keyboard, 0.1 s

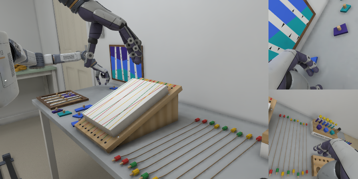R -57 65 512, 0 100 0, 97 0 24, 96, tips 15 -12 123, 21 106 124, 4 106 125, -13 107 122, -28 104 102. L -243 341 1458, -2 100 0, -100 -2 -5, 26, tips 15 -26 125, 24 -68 126, 6 -68 125, -10 -40 66, -21 -39 60. Base. Camera 397, -1 27 96, 100 5 0

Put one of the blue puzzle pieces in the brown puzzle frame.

L> d18 f2 w6 e1
